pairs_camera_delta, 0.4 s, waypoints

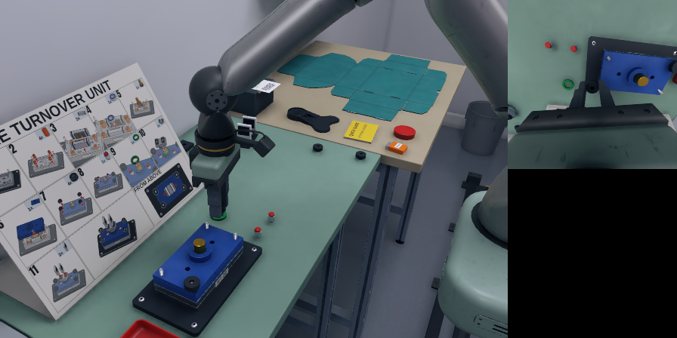R -63 66 847, 0 84 55, -30 52 -80, 24. Base. Camera 1467, 1 -84 -54

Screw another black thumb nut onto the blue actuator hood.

position x=-22 y=+12 z=-12 rotation rx=+0.0 ry=-17.2 rz=-10.9 grip=-24 | base forward=+0 left=+0 turn_left=+0.0
